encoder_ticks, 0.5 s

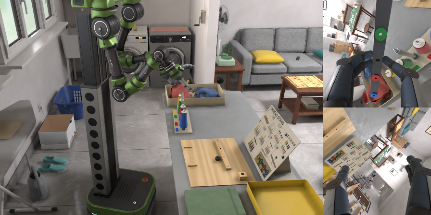R joints 6 5 138 3 -106 -76, 540 -169 1292, 62 61 -49, -20 73 65, 126, tips 0 -75 146, 12 74 147, -12 74 147. L joints -8 -31 139 4 -84 44, 405 221 1116, 78 28 -55, -35 -53 -77, 19, tips 0 20 145, 12 -16 145, -12 -16 145. Torso joints 825. Base. Camera 782 -1794 1932, -22 87 -45, 97 24 0
2117,2109,3617,2088,842,1179,126,0,-75,146,12,74,147,-12,74,147,1952,1692,3627,2092,1087,2547,19,0,20,145,12,-16,145,-12,-16,145,825,0,0,2048

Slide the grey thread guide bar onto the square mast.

2117,2109,3617,2088,842,1179,126,0,-75,146,12,74,147,-12,74,147,2017,1663,3621,2040,1094,2081,4,0,10,142,12,-7,142,-12,-7,142,825,0,0,2048
